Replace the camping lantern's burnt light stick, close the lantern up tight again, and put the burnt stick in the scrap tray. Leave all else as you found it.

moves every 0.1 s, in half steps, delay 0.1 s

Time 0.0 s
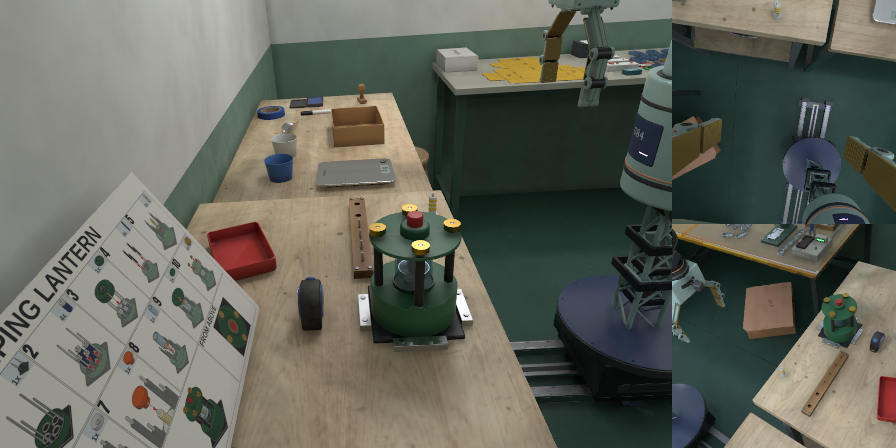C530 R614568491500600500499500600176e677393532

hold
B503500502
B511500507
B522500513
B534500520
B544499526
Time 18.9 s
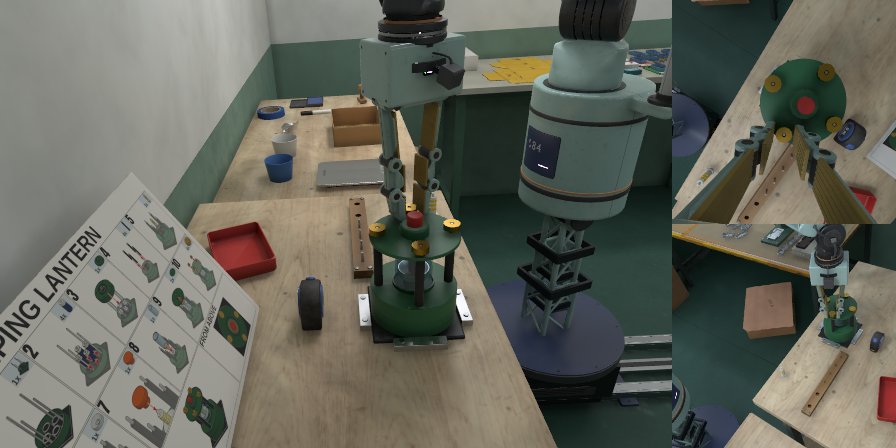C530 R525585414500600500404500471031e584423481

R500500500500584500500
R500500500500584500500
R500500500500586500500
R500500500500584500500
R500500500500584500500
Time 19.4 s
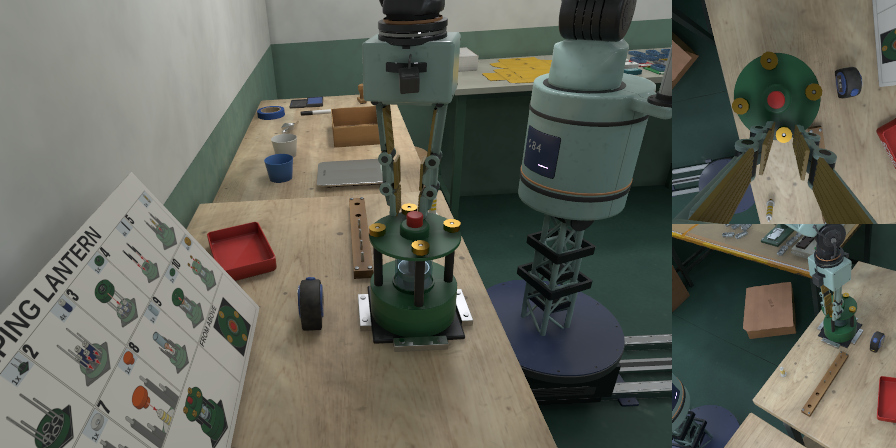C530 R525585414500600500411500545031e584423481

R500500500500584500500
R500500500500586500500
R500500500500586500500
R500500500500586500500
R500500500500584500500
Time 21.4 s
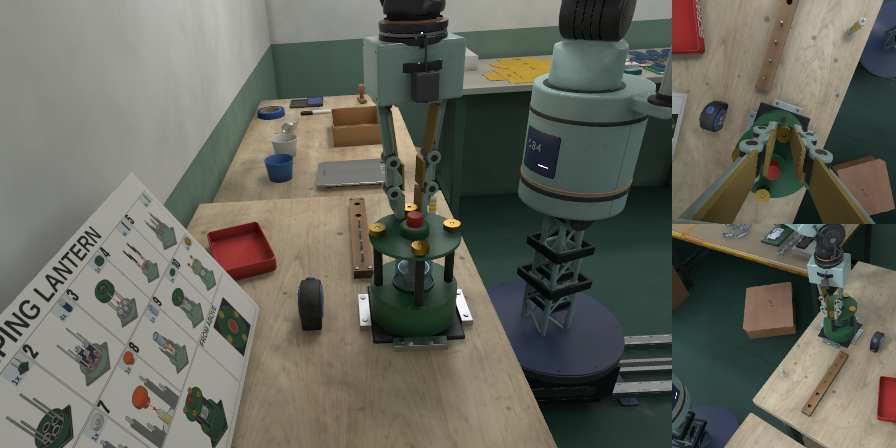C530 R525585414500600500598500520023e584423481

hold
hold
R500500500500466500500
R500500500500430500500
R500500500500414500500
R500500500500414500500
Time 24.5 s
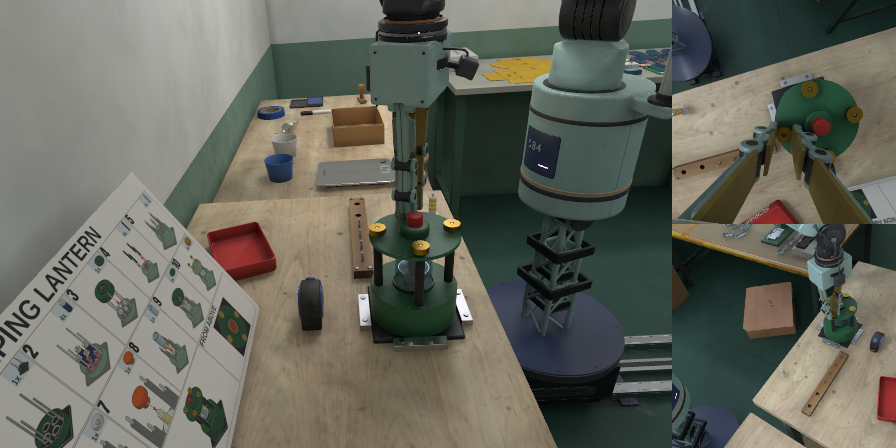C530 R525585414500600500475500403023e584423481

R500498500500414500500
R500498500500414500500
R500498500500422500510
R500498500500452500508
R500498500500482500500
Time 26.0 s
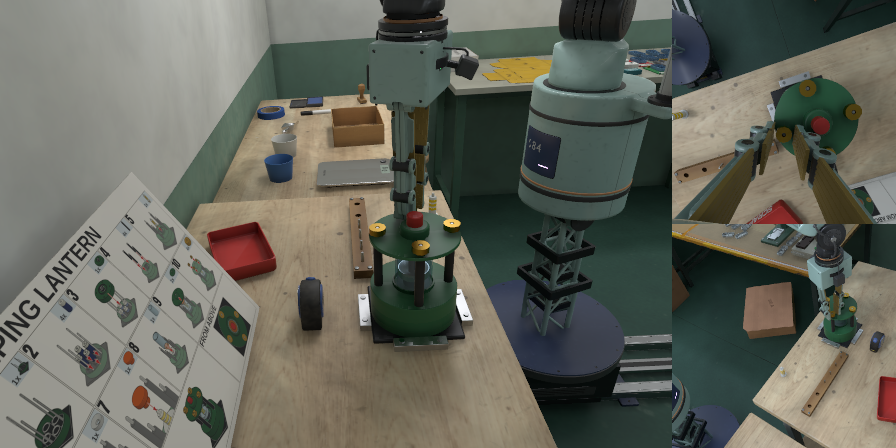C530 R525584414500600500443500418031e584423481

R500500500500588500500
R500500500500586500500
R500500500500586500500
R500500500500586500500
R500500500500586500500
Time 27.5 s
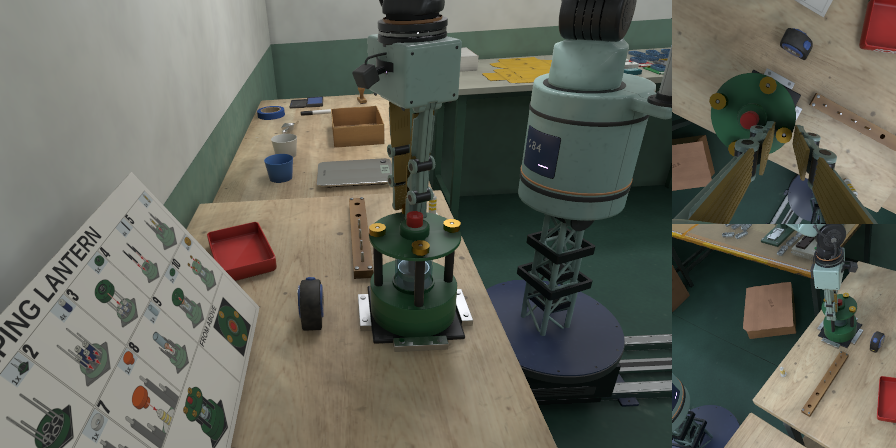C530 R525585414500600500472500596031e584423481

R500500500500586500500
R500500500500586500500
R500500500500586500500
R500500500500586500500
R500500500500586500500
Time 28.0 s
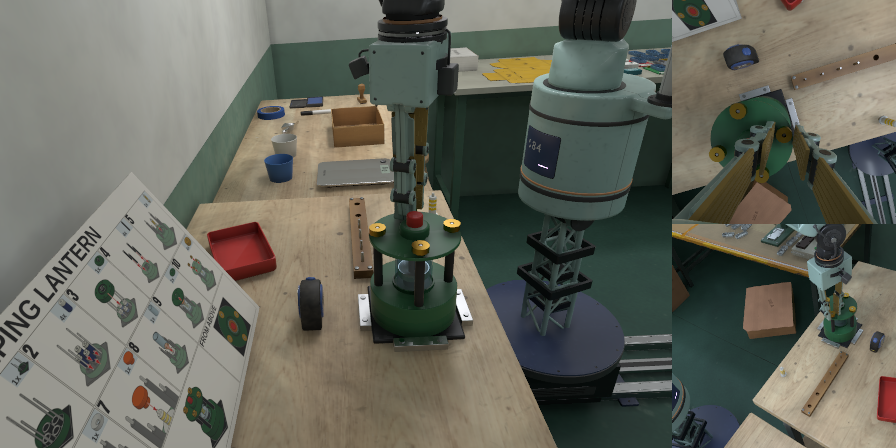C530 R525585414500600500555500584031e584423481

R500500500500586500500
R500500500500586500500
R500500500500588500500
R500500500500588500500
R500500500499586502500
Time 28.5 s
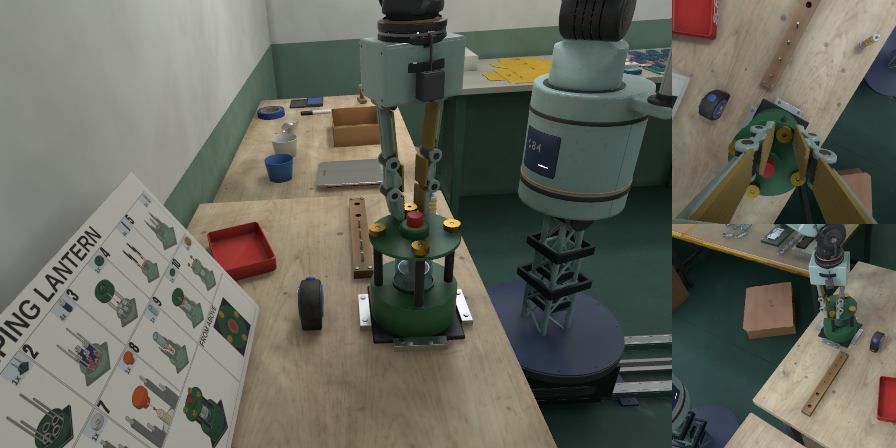C530 R525585414500600500596500528031e584423481

R500500500499568502500
R502500501500534500500
R500500500
R500500500500500500500
hold
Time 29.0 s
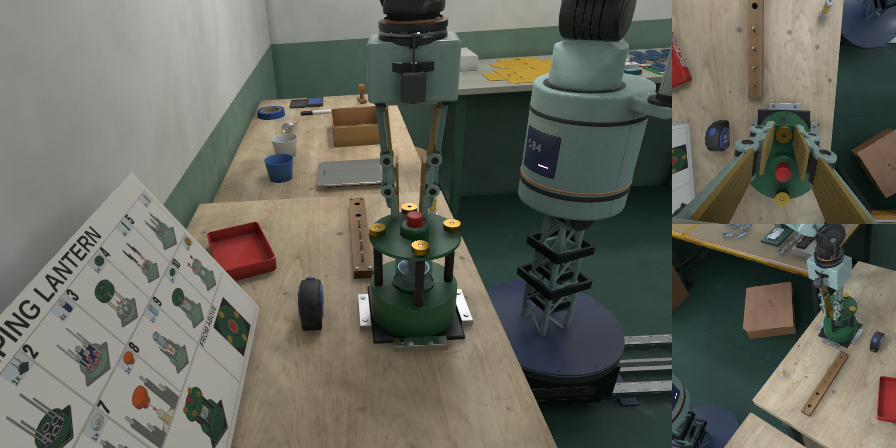C530 R525585414500600500599500490031e584423481

hold
R500500500500500500491
hold
hold
hold
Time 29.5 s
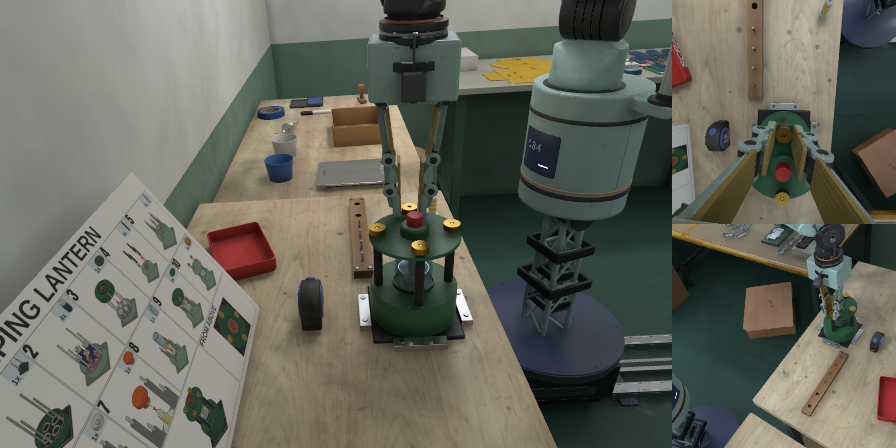C530 R525585414500600500599500490024e584422481

R500500500500480500497
R500500500500448500500
R500500500500424500500
R500500500500414500500
R500500500500412500500
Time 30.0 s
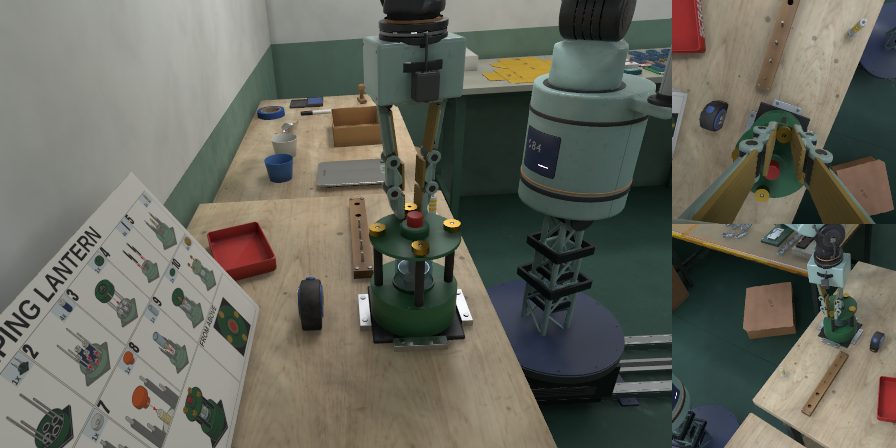C530 R525585414500600500593500536024e584422481

R500500500500414500500
R500500500500414500500
R500500500500414500500
R500500500500414500500
R500500500500414500500
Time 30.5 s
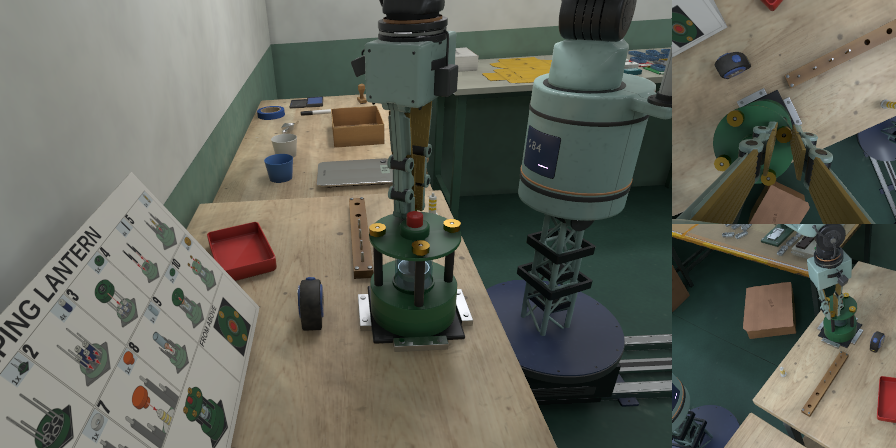C530 R525585414500600500549500587024e584422481

R500500500500414500500
R500500500500414500500
R500500500500414500500
R500500500500414500500
R500500500500414500500
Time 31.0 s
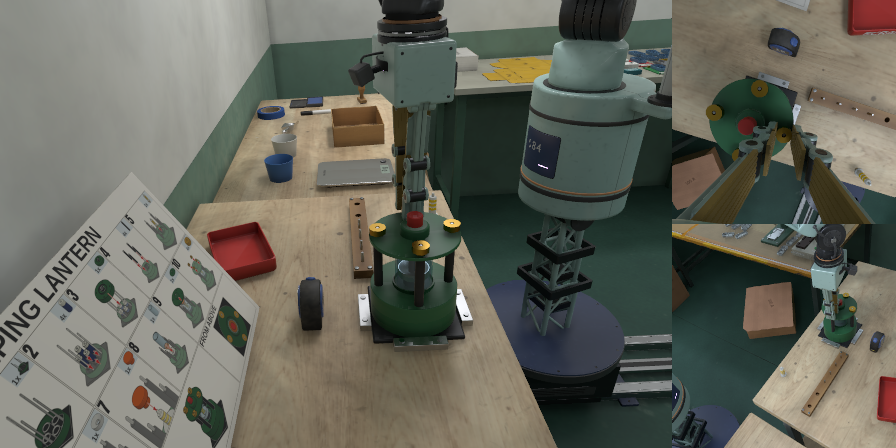C530 R525585414500600500474500597024e584423481

R500500500500414500500
R500500500500414500500
R500500500500414500500
R500500500500414500500
R500500500500414500500
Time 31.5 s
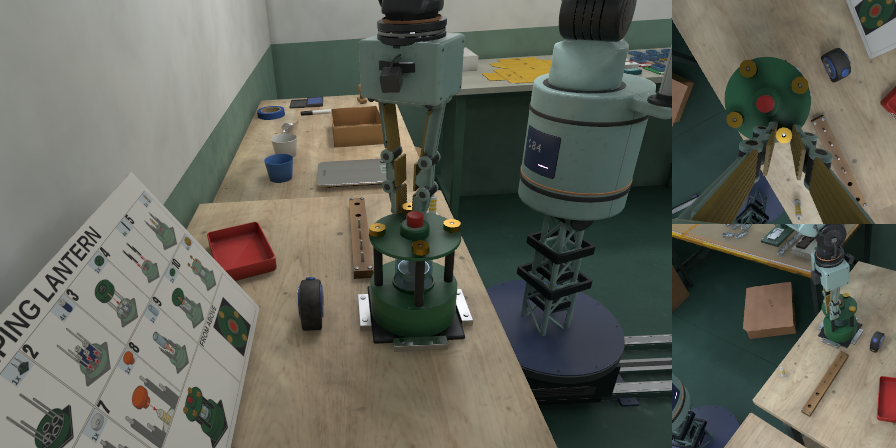C530 R525585414501600500414500551024e584423481

R500500500500414500500
R500500500500414500500
R500500500500414500500
R500500500500414500500
R500500500500414500500
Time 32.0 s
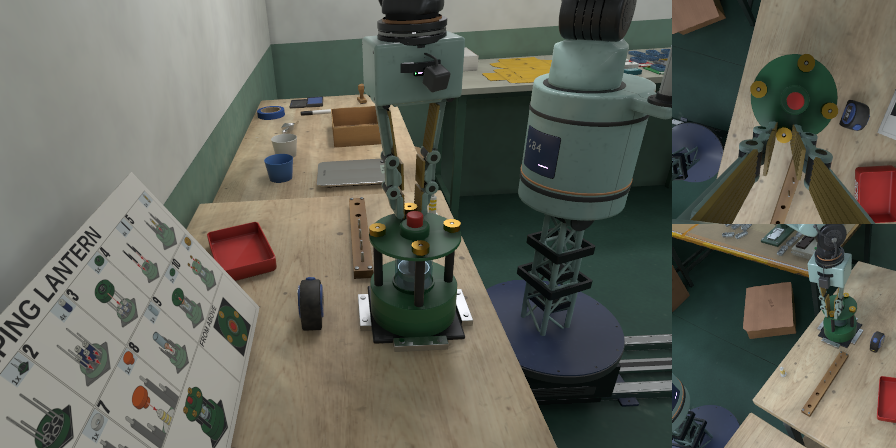C530 R525585414500600500405501468024e584423481

R500500500500414500500
R500500500500414500500
R500500500500414500500
R500500500500414500500
R500500500500414500500
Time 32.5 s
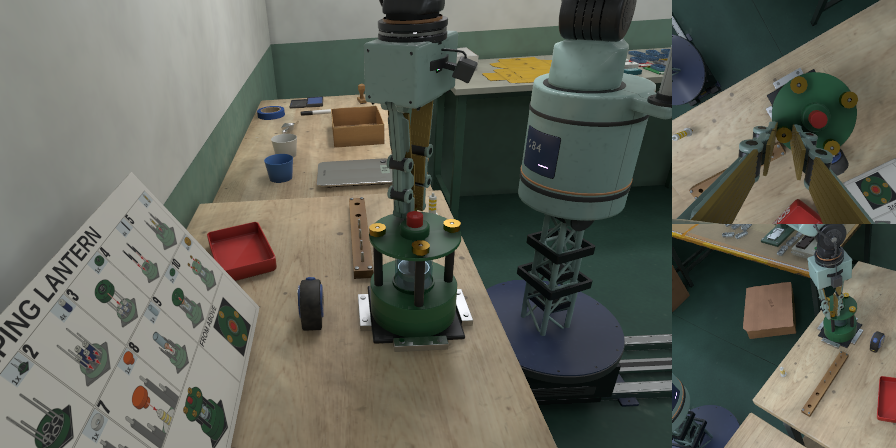C530 R525584414500600501447501415024e584423481

R500500500500414500500
R500500500500414500500
R500498500500436500500
R500496500500468500500
hold
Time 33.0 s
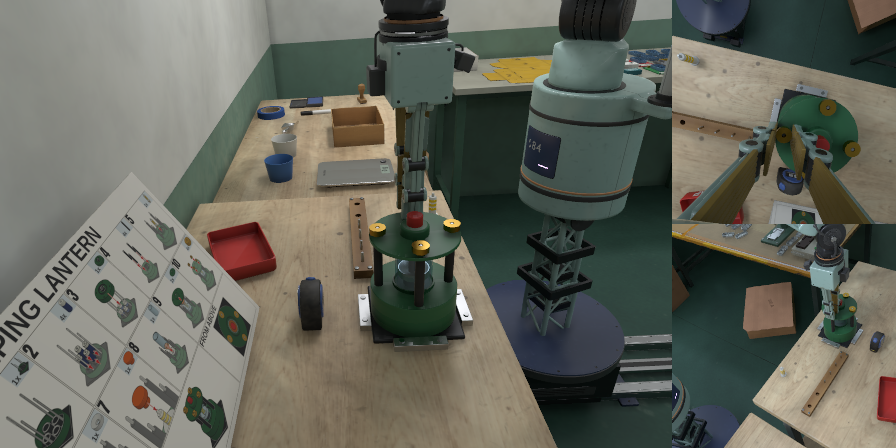C530 R525584414500600501513501401024e584423481

hold
hold
R500480500498506499500
R498460499498514499500
R497440492500532500500
R493438478500550500500
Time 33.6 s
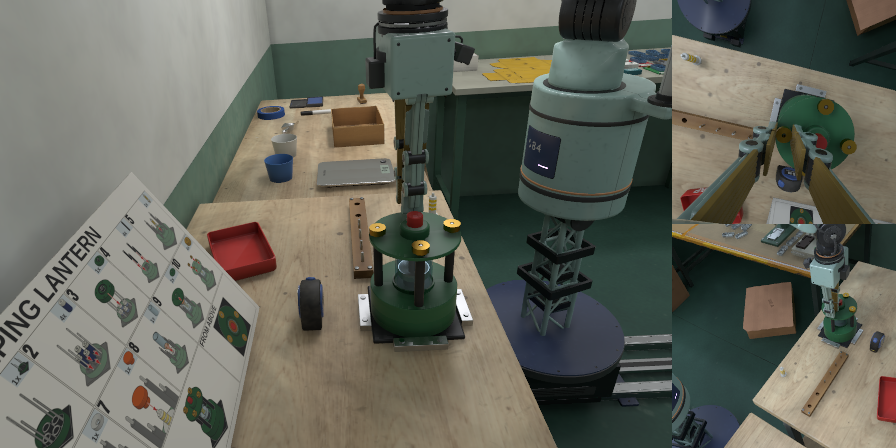C530 R525579414500600500506500400024e586420484

R481454450500564500500
R471474425500572500500
R465498406500576500500
R464508403500576500500
R465516406500576500500
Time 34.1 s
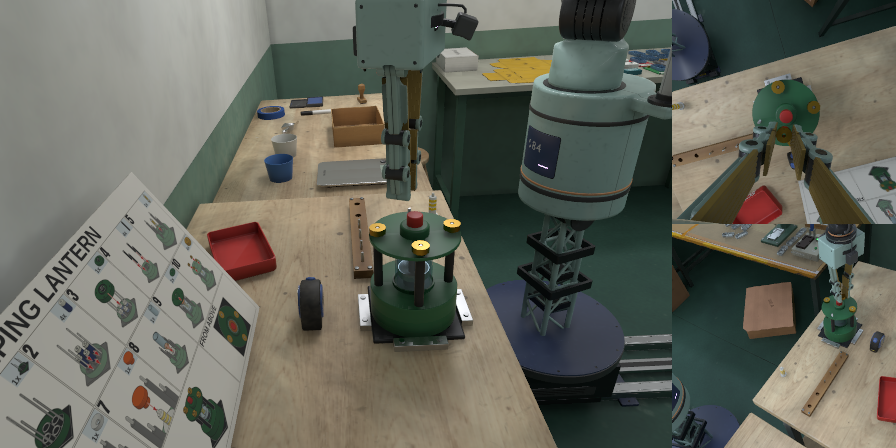C530 R519571398500600501448501414024e583428474

R463526405499576502500
R466538408496576503500
R468548414496576503500
R472562423496578503500
R476578432496578503500
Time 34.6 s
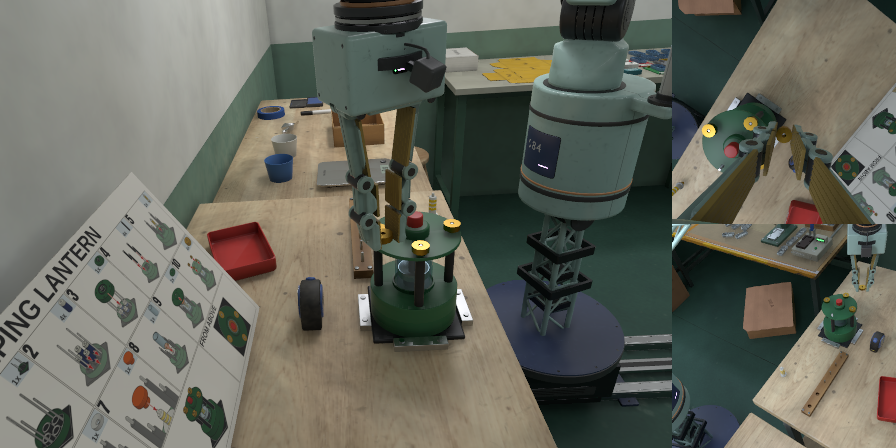C530 R511577377501600502408502460024e577446461

R482588448496576503500
R484596461495576504500
R490602475496576503500
R496602487496576503500
R497602496496574503500
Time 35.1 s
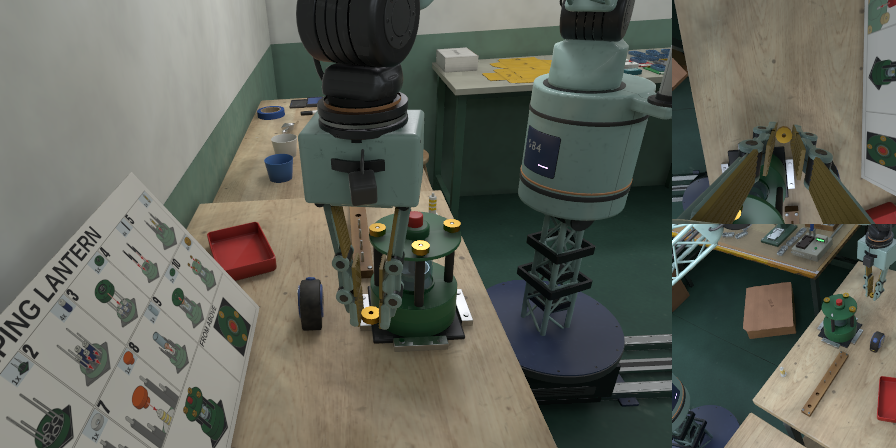C530 R507599365501600502404501527024e571467450

R500596500498570504500
R502574501498554504500
R501556498497536501500
R500536500497518501500
R499526502
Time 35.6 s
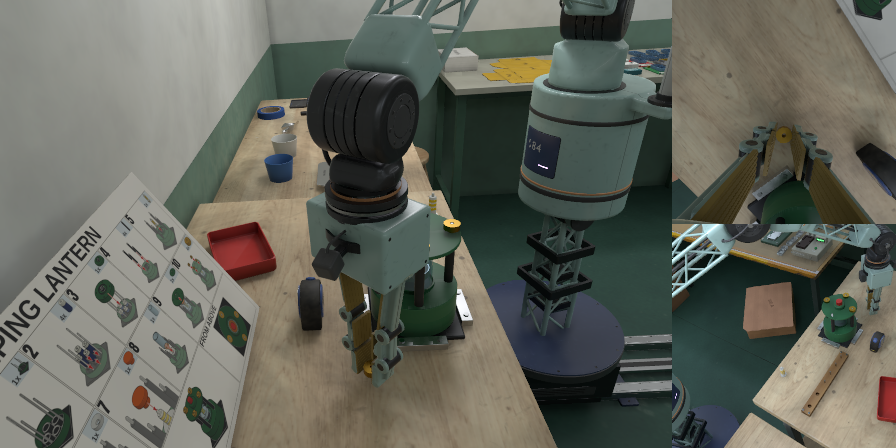C530 R507621364501600501433500574024e568479446

R500516500
hold
R500500500
hold
R500500500500500500512
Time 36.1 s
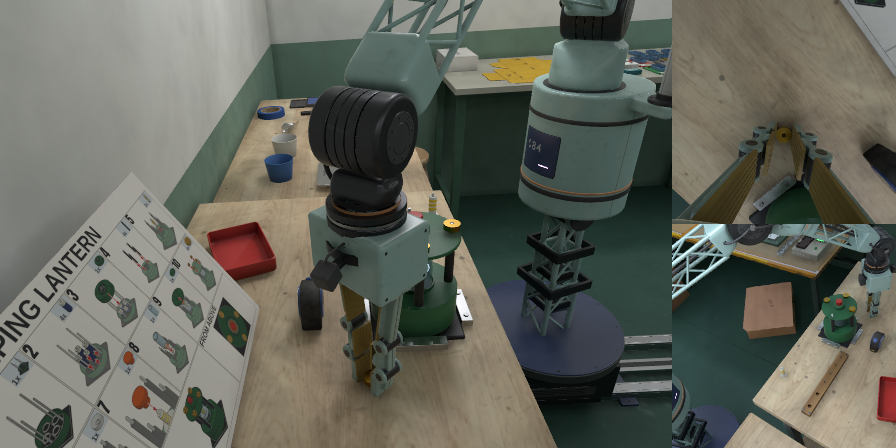C530 R507624364500600500433500575024e568479446

hold
hold
hold
hold
hold
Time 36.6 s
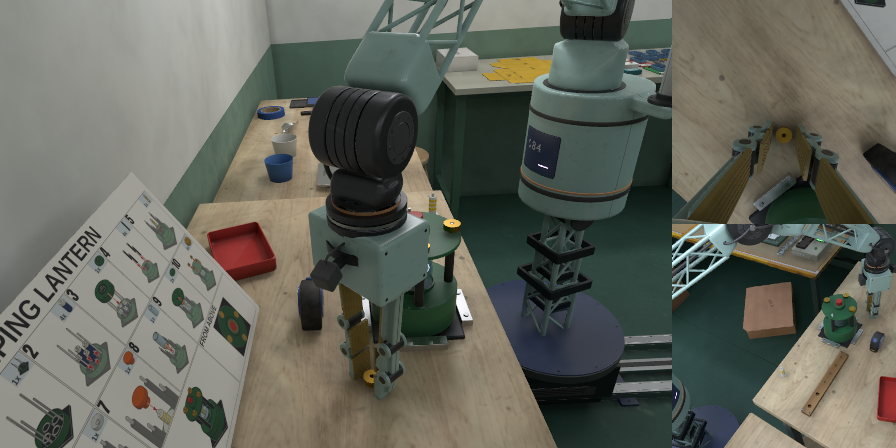C530 R507624364500600500433500575036e568479446

R500498500
R500482500500502500500
R500462500500508500500
R500438500500532500500
R502428501500558500500
R502418501500572500500
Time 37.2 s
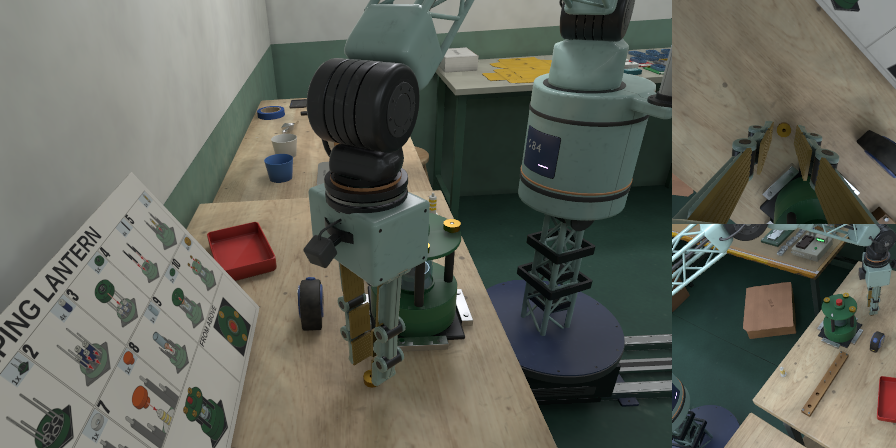C530 R507615364500600500445500584036e569475447

R502416501501576498500
R500416500501578498500
R499418502501578498500
R503416504501578498500
R504416505501578498500
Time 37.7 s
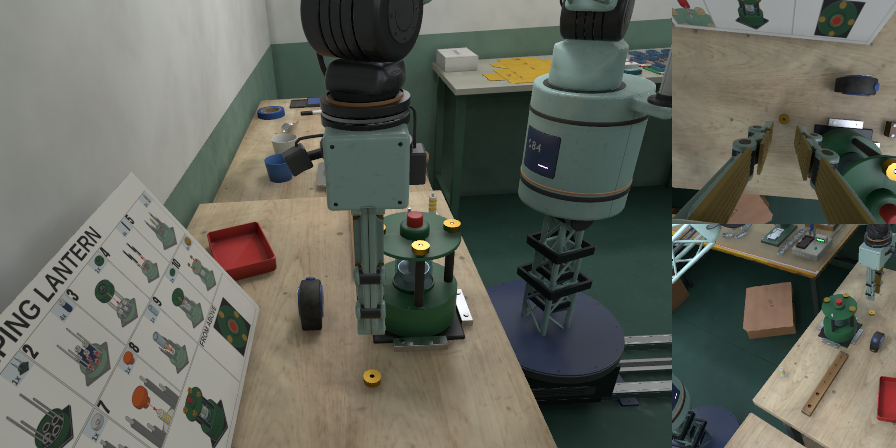C530 R507591365500600499518501598036e573461452

R507418508501578498500
R512418515503576499500
R519428523503574499500
R530444533501572498500
R541470548501572498500
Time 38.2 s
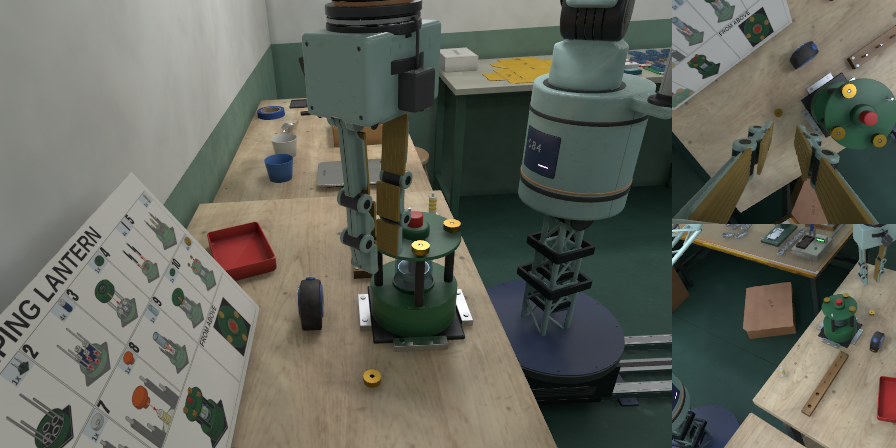C530 R510573368500600500572501570036e577451457

R549488559501574498500
R554502561501576498500
R552510560503576499500
R543528551504574497500
R531546536502568496500
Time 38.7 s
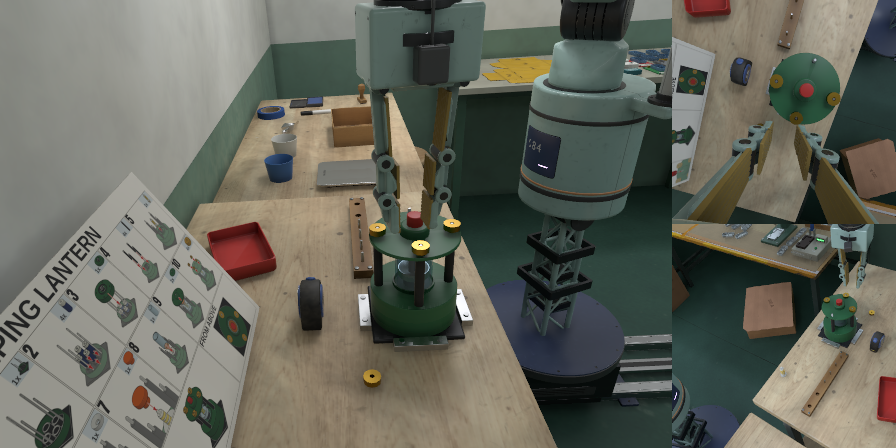C530 R523572383499600499600501510036e585433467

R515552519502554496500
R505546507503536499500
R501538498503518499500
R501532498501506498464
R500518500
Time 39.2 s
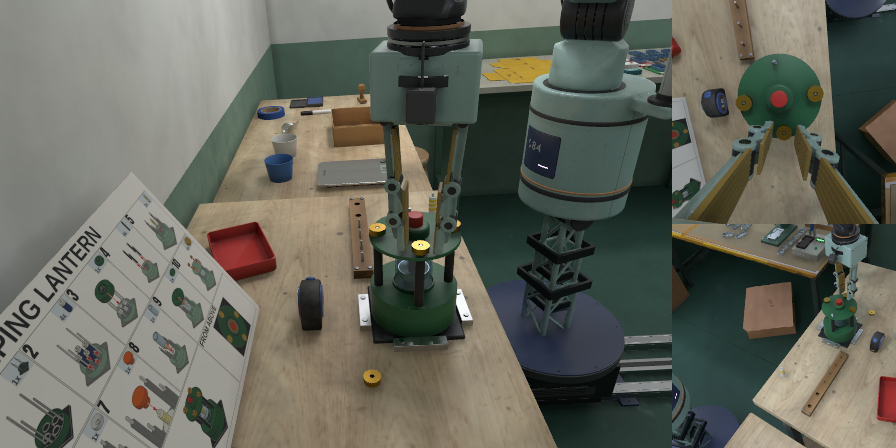C530 R526584387500600500597500474036e585435466

hold
R500500500
hold
hold
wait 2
R500498500499464502500
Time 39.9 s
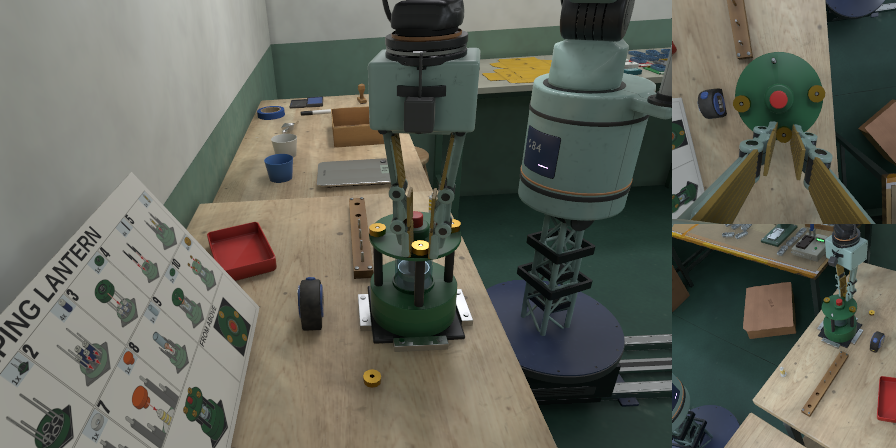C530 R526585387500600500597500474023e584436466

R500498500499430502500
R500498500500414500500
R500498500502414501500
R500498500502414501500
R500498500500414500500
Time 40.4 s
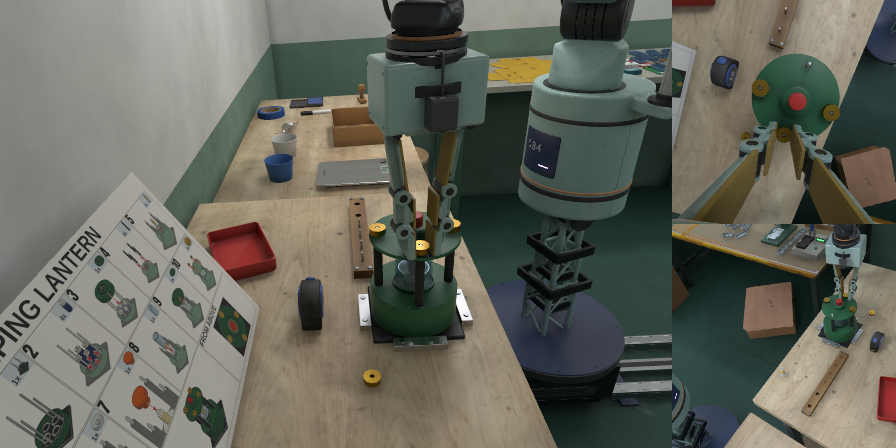C530 R526585387500600500593500536023e584436466

R500498500500414500500
R500498500500414500500
R500498500500414500500
R500498500500414500500
R500498500500414500500
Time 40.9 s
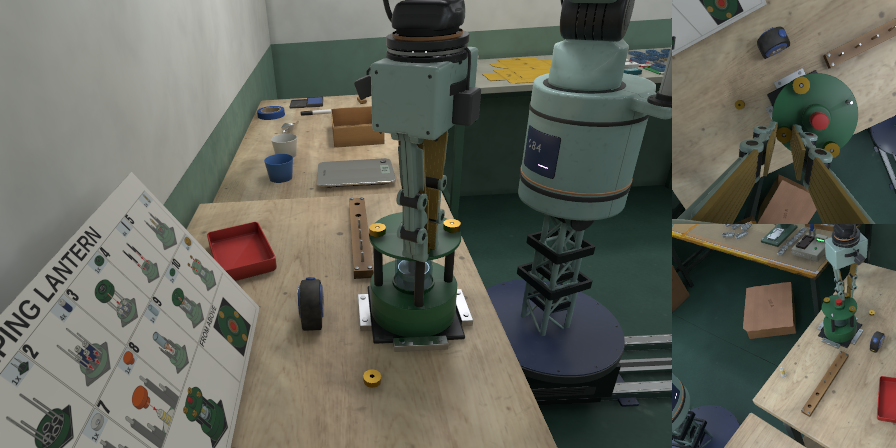C530 R526585387500600500549500587023e584436466

R500498500500414500500
R500498500500414500500
R500498500500414500500
R500498500500414500500
R500498500500414500500
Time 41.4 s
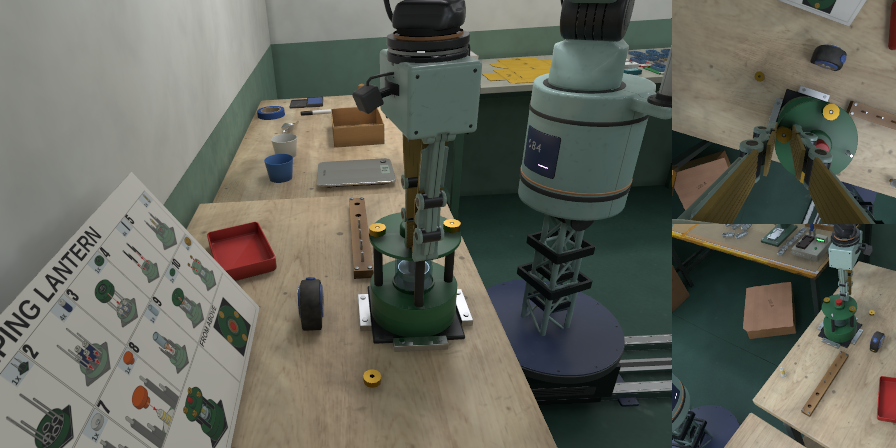C530 R526585387500600500474500597023e584436466

R500498500500414500500
R500498500500414500500
R500498500500414500500
R500498500500414500500
R500498500500414500500
